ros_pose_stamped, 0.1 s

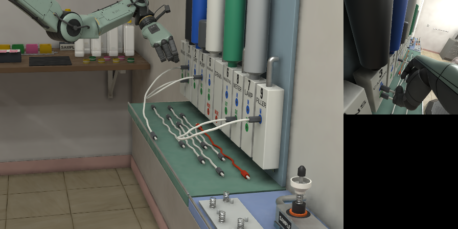R 744 208 188, 42 -8 -90, -5 -100 7, 13, tips 23 33 129, 23 79 131, 8 52 90, -14 49 80. Camera 163 -1747 552, 27 93 -26, 96 -28 2
pose: {position: {x: 0.7439, y: 0.2079, z: 0.1880}, orientation: {x: 0.976, y: -0.017, z: 0.215, w: 0.037}}
gripper: {position: 0.0134}
thumb: {thumb_x: 0.0227, thumb_y: 0.0329, thumb_z: 0.1290}
index: {index_x: 0.0232, index_y: 0.0786, index_z: 0.1306}
middle: {middle_x: 0.0082, middle_y: 0.0521, middle_z: 0.0899}
ring: {ring_x: -0.0135, ring_y: 0.0485, ring_z: 0.0798}

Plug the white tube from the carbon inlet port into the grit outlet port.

pose: {position: {x: 0.7250, y: 0.1835, z: 0.1914}, orientation: {x: 0.980, y: 0.046, z: 0.190, w: 0.049}}
thumb: {thumb_x: 0.0226, thumb_y: 0.0331, thumb_z: 0.1287}
index: {index_x: 0.0232, index_y: 0.0790, index_z: 0.1305}
middle: {middle_x: 0.0080, middle_y: 0.0520, middle_z: 0.0898}
ring: {ring_x: -0.0135, ring_y: 0.0485, ring_z: 0.0799}
